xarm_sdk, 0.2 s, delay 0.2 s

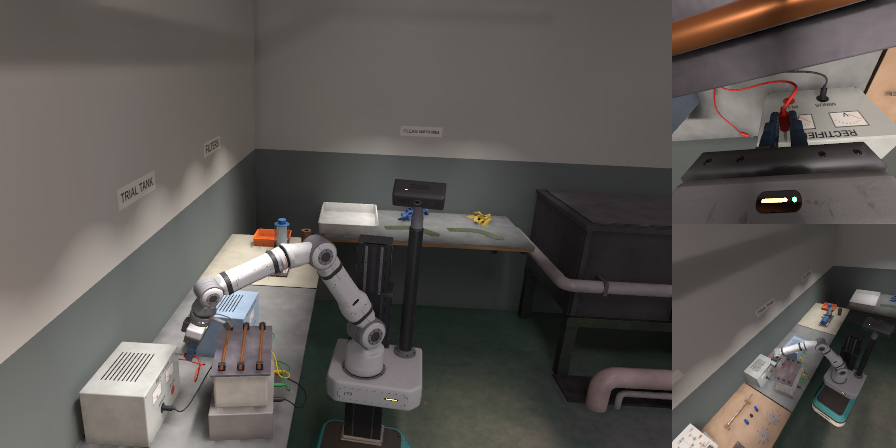R 445 -503 174, 3 -28 -96, 99 13 0, 13. Base. Camera 1695 119 1048, -94 -14 -31, -16 99 4
arm.set_servo_cartesian([445.0, -502.6, 173.7, -179.8, 16.5, 97.3])
arm.set_gripper_position(104)
base.move(0.0, 0.0, 0.0)

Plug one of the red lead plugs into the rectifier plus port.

arm.set_servo_cartesian([456.7, -507.5, 136.2, -180.0, 11.5, 97.2])
arm.set_gripper_position(0)
